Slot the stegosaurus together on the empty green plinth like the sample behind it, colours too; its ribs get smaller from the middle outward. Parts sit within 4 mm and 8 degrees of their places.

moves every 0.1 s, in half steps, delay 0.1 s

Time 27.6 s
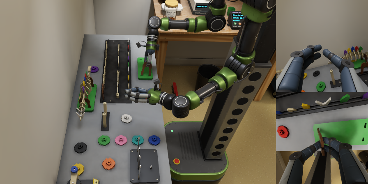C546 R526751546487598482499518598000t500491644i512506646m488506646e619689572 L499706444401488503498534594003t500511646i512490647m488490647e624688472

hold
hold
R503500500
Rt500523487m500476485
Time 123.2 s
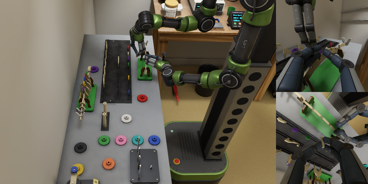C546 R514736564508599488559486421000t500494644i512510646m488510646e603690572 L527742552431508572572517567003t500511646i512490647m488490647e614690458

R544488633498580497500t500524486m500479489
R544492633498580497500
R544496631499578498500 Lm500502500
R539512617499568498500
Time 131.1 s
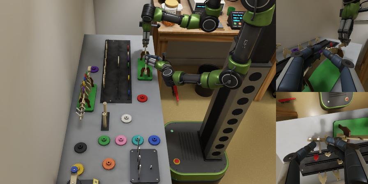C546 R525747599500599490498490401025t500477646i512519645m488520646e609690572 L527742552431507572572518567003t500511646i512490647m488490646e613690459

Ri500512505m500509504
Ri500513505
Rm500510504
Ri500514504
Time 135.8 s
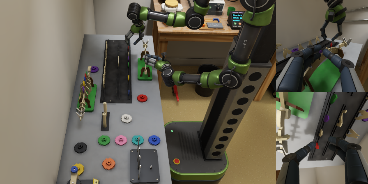C546 R499752592472596501408473472031t500475645i512524647m488524647e586688575 L527742552431507572572518567003t500511646i512490647m488490646e614690459

R477562495497542485500
R488542497499524488500 Lm500503500
hold
R500506500500504497500
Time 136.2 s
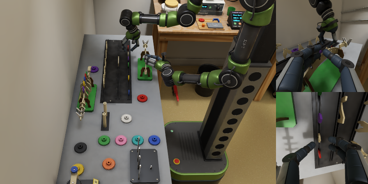C546 R497759592478597504403479486031t500475645i512524647m488524647e576685576 L527742552431508572572518567003t500511646i512490647m488490647e614690459

hold
hold
hold
R498510501501500494500t500505500i500495500m500495500
R498520501501500492500 Lm500504499
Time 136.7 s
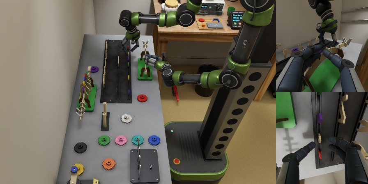C546 R497759592479598504403479486031t500475645i512524647m488524647e576685576 L527742552431507572572518567003t500511646i512490647m488490647e614690459

R497528500502500486500t500505500i500495500m500495500
R498532501501500484500t500505500i500495500m500495500
R500530500501502484500t500505500i500495500m500495500
R500524500501502487500t500505500i500495500m500495500 Lm500504498
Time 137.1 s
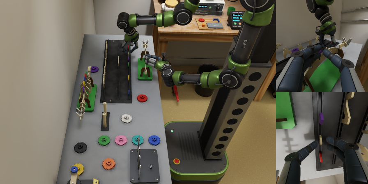C546 R497763592486599505402487486019t500481645i512518647m488518647e569682577 L527742552431507572572518567003t500511646i512490647m488490647e614690459

Rt500505500i500494500m500495500
Rt500505500i500494500m500495500
Rt500505500i500494500m500495500
Rt500505500i500494500m500495500 Lm500503499
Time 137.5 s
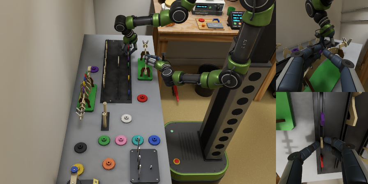C546 R497766592491599505401491487007t500487645i512511647m488512647e566681577 L527742552431507572572518567003t500511646i512490647m488491646e614690459

Rt500505500i500494500m500494500
Rt500499500i500499500m500494500
R501498502t500506497i500494497m500496498
R501494502t500516491i500487493m500490494
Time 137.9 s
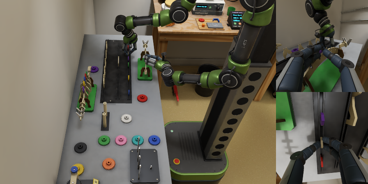C546 R497766592490599505401491487002t500489646i512509648m488507647e566681577 L527742552431507572572518567003t500511646i512490647m488490646e614690459

R501484502t500526485i500480489m500484490
R502478499t500526485i500479489m500482490
R502480499
Ri500479489
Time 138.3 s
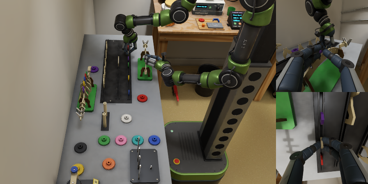C546 R497763592490599505401491487000t500492644i512508647m488507646e567681577 L527742552431507572572518567003t500511646i512490647m488491646e614690459

Rt500524486m500481490
Lm500503500
hold
hold
R507478500501488509500
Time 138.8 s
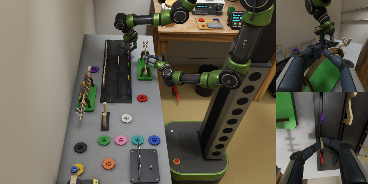C546 R497762592491599505401491487000t500492644i512508647m488507646e567681577 L527742552431507572572518567003t500511646i512490647m488490647e614690459

R514456500501472519500
R535438497501446519500
R551430496504426512500 Lm500503499
R563430495503410500500
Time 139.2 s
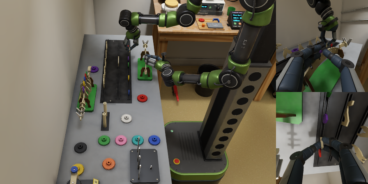C546 R501754591481598502409483463000t500492644i512508647m488507646e581686575 L527742552431507572572518567003t500511646i512490647m488490647e614690459

R565432495504404492500
R565438495502402489500
R564442496500402490500 Lm500504498
R564448496501402494500
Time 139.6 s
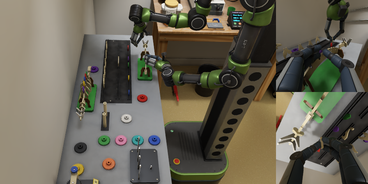C546 R512743590485599494441486420000t500492644i512508647m488507646e595689573 L527742552431507572572518567003t500511646i512490647m488490647e614690459

R563454495500402497500
R561476496500408500500
R554502496502420499500
R538526498500446500500
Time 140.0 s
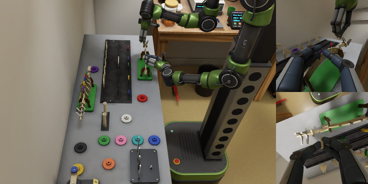C546 R522738589492599487489487401000t500492644i512508647m488507646e610690572 L527742552431507572572518567003t500511646i512490647m488490646e613690459

R519538499500470500500
R506532498
hold
Lm500504499
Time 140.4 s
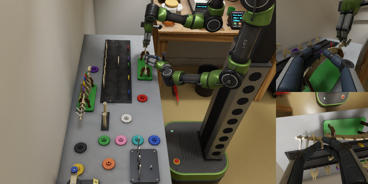C546 R525743589493599486503486401000t500492644i512508647m488507646e614689571 L527742552431507572572518567003t500511646i512490647m488490646e614690459

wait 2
R498502501499502498500
R498504501499502496500t500523487i500478488
R498506501
R500506500
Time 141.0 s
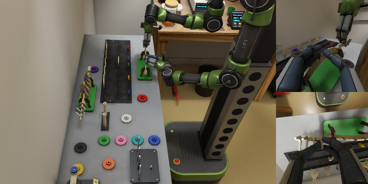C546 R525744589494599486502486401000t500492644i512508646m488507646e613689571 L527742552431507572572518567003t500511646i512490647m488490647e614690459

R500508500
R500508500
R500510500
R502510499
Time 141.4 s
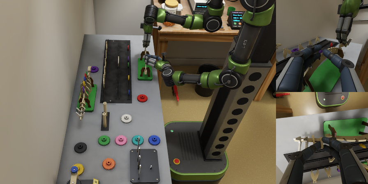C546 R525745589495599486501486401000t500492644i512508646m488507646e613689571 L527742552431507572572518567003t500511646i512490647m488490647e614690459

R502512499 Lm500505499
R502512499
R502514499
R502516499
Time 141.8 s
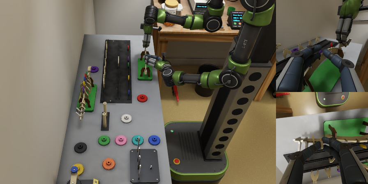C546 R525746589495599486501486401000t500492644i512507646m488507646e613689571 L527742552431507572572518567003t500511646i512490647m488490647e614689459

R502516499
hold
hold
R500506500t500518491i500483492m500486493
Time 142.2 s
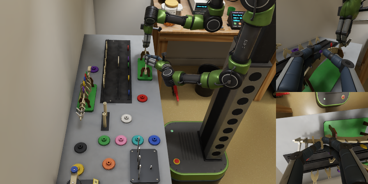C546 R525746589495599486501486401000t500492644i512507646m488507646e613689571 L527742552431507572572518567003t500511646i512490647m488491647e613689459

R499500498t500506498i500494498m500495498 Lm500504498
R498496497t500499500i500501500m500501500
R499492496t500498500i500502500m500502500
R499484496t500497500i500503500m500503500
R500476500500502500500t500496500i500504500m500504500
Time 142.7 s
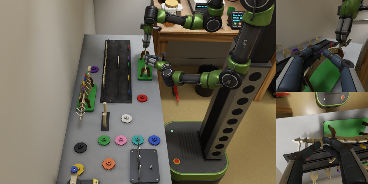C546 R525745589495599486501486401003t500489645i512510647m488509646e613689572 L527742552431507572572518567003t500511646i512490647m488491646e614690459

R500474510501502502500t500488500i500512500m500512500
R501476522502504503500t500488500
R500486532502504503500t500492501
R503494535502504503500m500504501
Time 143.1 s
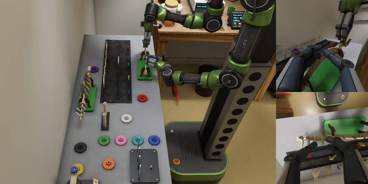C546 R525741591493599487500487401025t500477645i512520647m488520646e614689571 L527742552431507572572518567003t500511646i512490647m488491646e614690459

R501500526502504503500
R500502514501502502500
hold
hold
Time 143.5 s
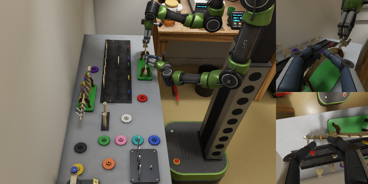C546 R525741595492599488498488401027t500477646i512522647m488522647e614689571 L527742552431507572572518567003t500511646i512490647m488491646e614690459

Lm500503499
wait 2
R499504498504498499500
R498506497
R498508497
R499510498502500499500
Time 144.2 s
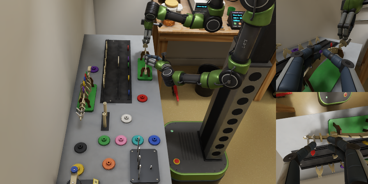C546 R525742594492599490499489401027t500477646i512522647m488522647e614689571 L527742552431507572572518567003t500511646i512490647m488490646e614690459

R500510497 Lm500503500
R500512497
R502512496m500501500
R502516496i500502501 Lm500504499
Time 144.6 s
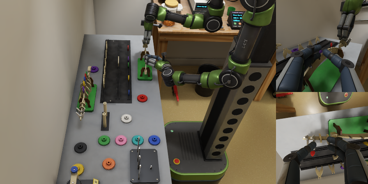C546 R525743594493599490499490401026t500477646i512520646m488521646e614689571 L527742552431507572572518567003t500511646i512490647m488490647e614689459

R500518497
R500520497
R499520498i500504502m500504501
R500522497 Lm500504498
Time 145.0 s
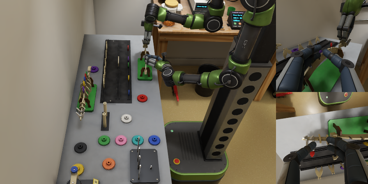C546 R525743594492599490499489401025t500477646i512519645m488519645e614689571 L527742552431507572572518567003t500511646i512490647m488490647e613689459

R500524497i500506503m500505502
R500526497m500505503
R500524497i500507503m500506503
R500520497i500508503
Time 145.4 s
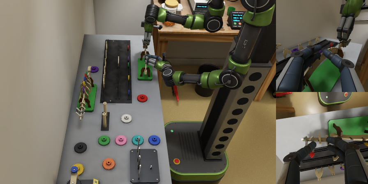C546 R525745593492599490499489401025t500477646i512519645m488520645e614689571 L527742552431507572572518567003t500511646i512490647m488490646e614690459

Rm500507503
Ri500509504
Rm500508503
Ri500510504
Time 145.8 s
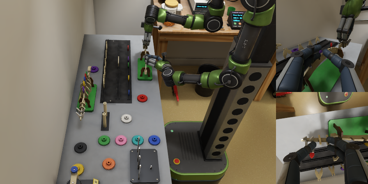C546 R525745594492599489499489401026t500477646i512519646m488520646e614689571 L527742552431507572572518567003t500511646i512490647m488490647e613690459

Rm500509503
R500516497i500511504 Lm500505499
R500508500
R501500504500500500500i500512504m500510504
R501496504m500509503 Lm500505498
R498486504i500501500m500500499
R497478500i500494498m500494498
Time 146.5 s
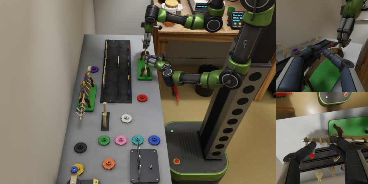C546 R525745594492599489499489401035t500477646i512530650m488529649e614689571 L527742552431507572572518568003t500511646i512490647m488491647e614690459

R499474496i500492497m500494498
hold
hold
Lm500504499
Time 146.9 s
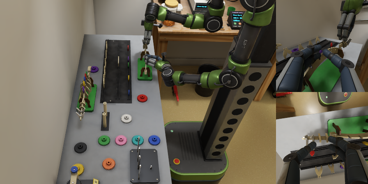C546 R525741593492599489499489401029t500477646i512523647m488523647e614689571 L527742552431507572572518568003t500511646i512490647m488491646e614690459

R500500500
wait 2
R489480495500490497500t500498500i500502500m500501500 L502512499m500504499
R476464490501476494500 L500508500
R446474480502450486500 L498504501
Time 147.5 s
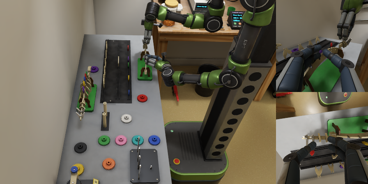C546 R524740593493599489502490401030t500476646i512523647m488523647e613689571 L527742552431508572572518567003t500511646i512490647m488491647e614690459

R422502470505424479500 L498502501
R404528462510408476500 L498496501
R399542459513400476500 L497490500m500503499
R401546458517398478500 L490472490500498500500m500502499
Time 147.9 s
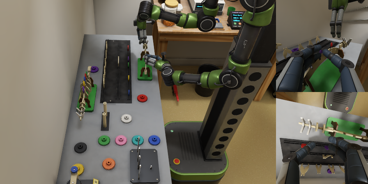C546 R512740588509599493541490409032t500475646i512524647m488524647e598690572 L526741552431509571572517568002t500511646i512490647m488492646e614690458

R404546455518398480500 L477454475501494502500
R406546454520398483500 L456450448503486505500m500498501
R408546453522400487500 L437460422505482507500m500497501
R411546455524404493500 L426470403504476509500
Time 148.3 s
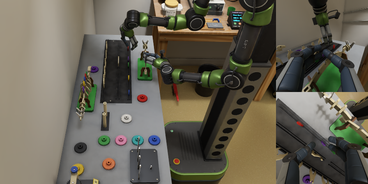C546 R496748582520597513584490446032t500475646i512524647m488524647e584687570 L521735547427508568569517571002t500511646i512490647m488493646e617689457

R421546461522412497500 L422472394503474510500
R440546471516434498500 L428472389503474510500
R462544481510456500500 L434468387501474509500
R484532492 L442464381500474510500
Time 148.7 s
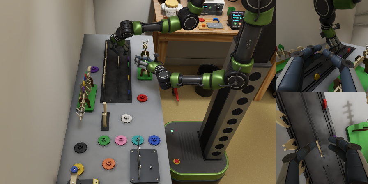C546 R483756576513594532599490488032t500475646i512524647m488524647e577685568 L508730529419502558557519580003t500511646i512490647m488491646e619689459

R495516496 L448464380500474510500
L455462378500474510500
L461464376500472510500
L465462372498472511500
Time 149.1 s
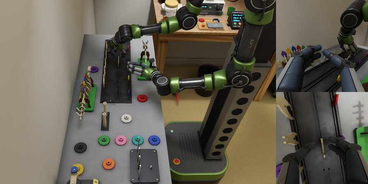C546 R481759575510594534599491494032t500475646i512524647m488524647e577685568 L498723506410497544543522588003t500511646i512490647m488491646e621689461

L471464370497472510500
L480462369497472510500
L488464369496472508500
L495464369496472508500
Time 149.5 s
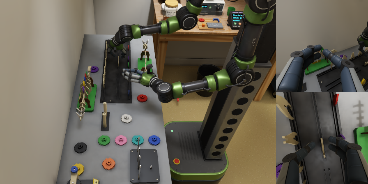C546 R481759575510594534599491494032t500475646i512524647m488524647e577685568 L494718486405494532529525592003t500511646i512490647m488491646e623689464

L502464368494472509500
L508464369493472507500
L513466373493472507500
L518468384495474506500
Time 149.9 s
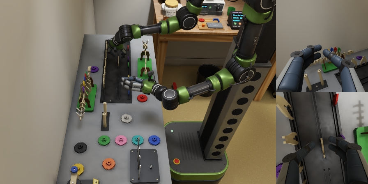C546 R481759575510594534599491494032t500475646i512524647m488524647e577685568 L494712464402490517514530595003t500511646i512490647m488491646e624688468

L521472399496478505500
L521478419495482503500
L518482436495486503500
L514488461497490502500
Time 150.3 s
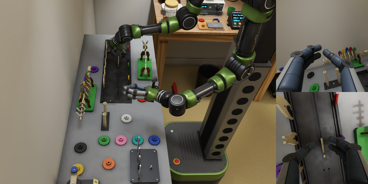C546 R481759575510594534599491494032t500475646i512524647m488524647e577685568 L498707446401488505501533594003t500511646i512490647m488491646e624688471

L508492480
hold
hold
hold
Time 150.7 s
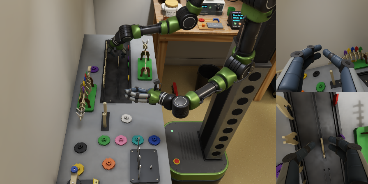C546 R481759575510594534599491494032t500475646i512524647m488524647e577685568 L498707444401487503498533594003t500511646i512490647m488491646e624688472

hold
hold
R503498500
R504498502
hold
hold
R503498500
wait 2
R502506499t500506500i500495500m500494500
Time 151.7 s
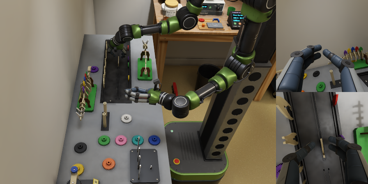C546 R482759575510594534599491494032t500475646i512524647m488524647e577685568 L498707444401487503498533594003t500511646i512490647m488491646e624688472

R502514499
R502522499t500506500i500495500m500494500
R502524499500498503500t500506500i500495500m500494500
R504524499t500506500i500495500m500494500
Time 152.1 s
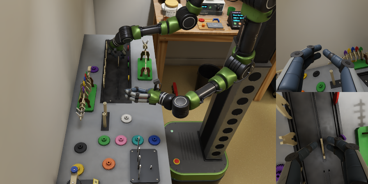C546 R482762575510594534599491495019t500482646i512519647m488517647e576685568 L498707444401488503498533594003t500511646i512490647m488491646e624688472

R504518499t500506500i500495500m500494500
R503512500t500506500i500494500m500494500
Rt500506500i500494500m500494500
Rt500506500i500494500m500494500
